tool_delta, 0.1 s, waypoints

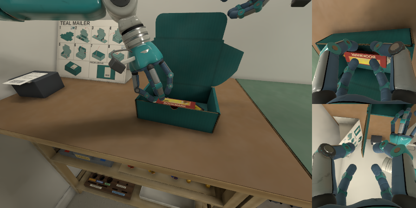R 179 -35 376, -71 64 31, -66 -44 -61, 44, tips 0 -29 123, 28 0 123, 0 28 123, -28 0 123. L 8 161 285, 37 91 -16, -90 31 -30, 32, tips 0 23 123, 22 0 123, 0 -23 123, -23 0 123. Base. Head 13 34. Camera 258, 0 56 83, 100 0 0

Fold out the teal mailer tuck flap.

R495501520500500500501t500500500i500500500m500500500r500500500 L503507500506502484500t500500500i500500500m500500500r499500500 B500500500 E501499
